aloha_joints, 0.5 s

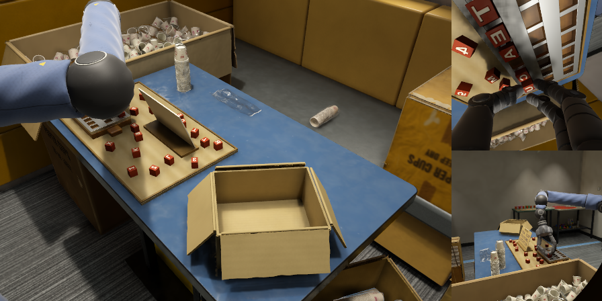R joints -26 98 26 115 -60 16 12, 655 -513 824, 30 37 -88, -42 88 23, 10, tips 0 -17 176, 15 21 179, -15 10 176. Torso joints 485. Base. Camera -432 -1117 1492, 77 13 -62, 16 -99 0
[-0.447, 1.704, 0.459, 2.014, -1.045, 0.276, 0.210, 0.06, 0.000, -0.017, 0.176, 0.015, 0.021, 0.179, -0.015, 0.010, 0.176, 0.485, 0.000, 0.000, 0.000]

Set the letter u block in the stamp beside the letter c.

[-0.455, 1.704, 0.453, 2.013, -1.032, 0.270, 0.207, 0.00, 0.000, -0.010, 0.173, 0.015, 0.009, 0.175, -0.015, 0.010, 0.176, 0.485, 0.000, 0.000, 0.000]
